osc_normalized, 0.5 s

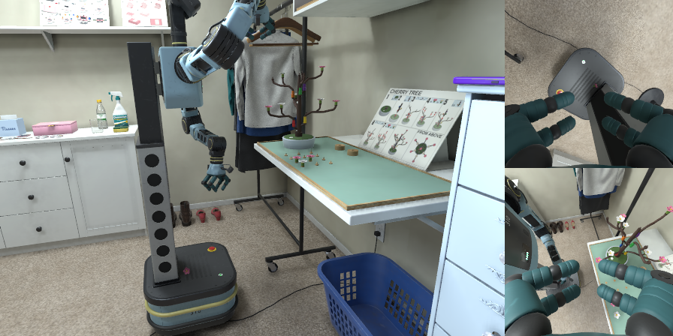R 323 -200 1297, 19 68 -71, 97 -26 0, 21, tips 19 -18 109, 19 19 109, -19 18 109, -19 -19 109. L 149 -83 655, -10 -12 -99, -77 -62 16, 33, tips 18 25 109, 19 -24 109, -19 -25 109, -19 25 109. Base. Camera -68 -1425 1168, 27 92 -29, 96 -29 -3

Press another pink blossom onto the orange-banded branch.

[0.000, 0.000, 0.000, 0.000, 0.000, 0.000, 0.63, 0.000, 0.000, 0.000, 0.000, 0.000, 0.000, 0.000, 0.000, 0.000, 0.000, 0.000, 0.000, -0.373, 0.106, -0.089, 0.001, 0.011, 0.533, 0.41, 0.000, 0.000, 0.000, 0.000, 0.000, 0.000, 0.000, 0.000, 0.000, 0.000, 0.000, 0.000, 0.000, 0.000, 0.000]
